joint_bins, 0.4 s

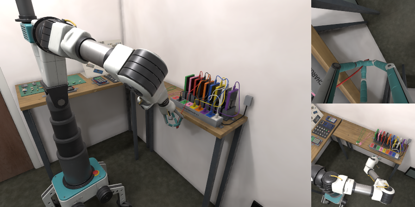R joints 68 80 -115 124 14 -45 -34, 496 -382 785, 53 -3 -85, -37 89 -27, 0, tips 0 -3 201, 4 4 200, -4 5 201. Torso joints 381. Base. Camera -151 -924 1358, 58 66 -47, 75 -66 0

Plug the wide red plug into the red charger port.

155 124 151 165 195 74 136 5 128 126 129 130 129 129 126 129 129 128 128 128 128
